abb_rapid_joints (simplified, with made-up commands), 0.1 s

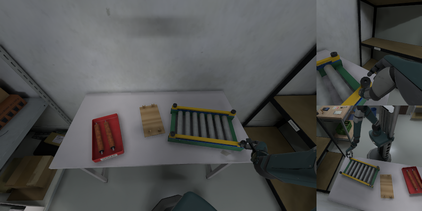R joints -11 22 138 -31 52, 536 127 100, 29 54 -79, 88 -48 0, 25, tips 14 19 124, 15 75 126, 7 43 74. Torso joints 543. Base. Head 48 49. Camera -8 231 742, 44 49 -75, 74 -67 0
MoveAbsJ [-10.8,21.9,138.3,-30.9,52.3], v10, fine, tool0;
g_MoveTo 24.9;
Set_thumb [14.4,19.2,124.4];
Set_index [14.9,74.8,125.5];
Set_middle [6.5,43.4,73.9];
Set_torso [543.0];
Set_base [0.0,0.0,0.0];
Set_head [47.9,48.9];

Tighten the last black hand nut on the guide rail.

MoveAbsJ [-10.8,21.4,138.4,-30.4,52.3], v20, fine, tool0;
g_MoveTo 24.8;
Set_thumb [14.8,19.2,124.4];
Set_index [14.8,75.4,125.5];
Set_middle [6.5,43.5,74.2];
Set_base [0.1,0.0,0.0];
